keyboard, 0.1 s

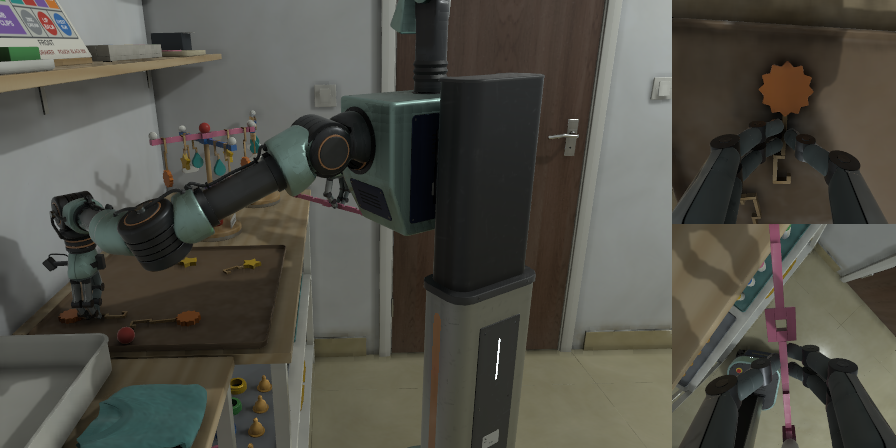R -6 491 1625, 0 100 1, 71 -1 70, 2, tips 0 -10 145, 12 9 146, -12 9 146. L -547 549 1030, 0 100 0, -2 0 100, 0, tips 0 9 145, 12 -9 146, -12 -8 146. Base. Camera 1390, -1 33 94, 100 2 0

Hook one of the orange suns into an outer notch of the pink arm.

R> x2
